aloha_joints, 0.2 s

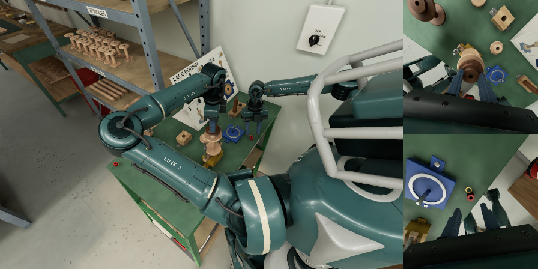R joints 100 6 -112 73 -60 80 -116, 457 6 59, -25 2 -97, -9 -100 0, 42. L joints 130 51 -113 114 -64 89 127, 391 214 216, 1 -1 -100, 94 -35 1, 32. Torso joints 365. Base. Camera -86 329 711, 66 -10 -74, -19 -98 -4
[2.273, 0.899, -1.970, 1.991, -1.117, 1.547, 2.212, 0.29, 1.747, 0.112, -1.947, 1.267, -1.047, 1.400, -2.019, 0.38, 0.365, 0.000, 0.000, 0.000]

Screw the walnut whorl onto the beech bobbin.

[2.210, 0.913, -1.900, 1.993, -1.149, 1.579, 1.741, 0.01, 1.747, 0.111, -1.947, 1.265, -1.047, 1.401, -2.021, 0.38, 0.364, 0.000, 0.000, 0.000]
